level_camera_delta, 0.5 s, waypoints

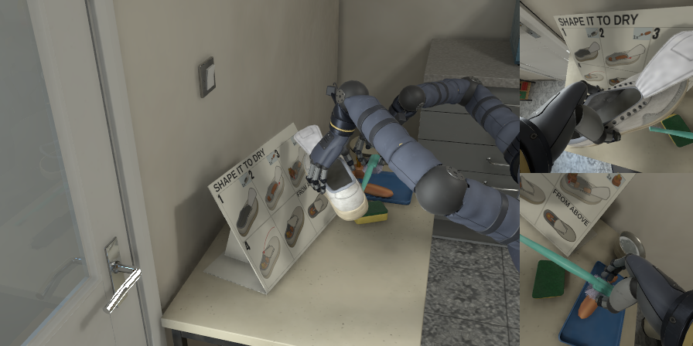R 305 774 1512, 3 100 -5, -94 4 33, 38, tips 15 20 124, 23 73 126, 6 73 125, -10 43 56, -22 41 51. L 158 668 1233, 34 91 22, 90 -39 21, 79, tips 14 -2 124, 21 -99 126, 4 -93 125, -13 -93 122, -28 -93 107. Camera 905, -2 47 88, 100 4 0

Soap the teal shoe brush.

R465481613495504502485t503533489i498481495m500483494r500499500l501499500 L500499500500500500485t503458494i499512502m501513499r500504500l500501500
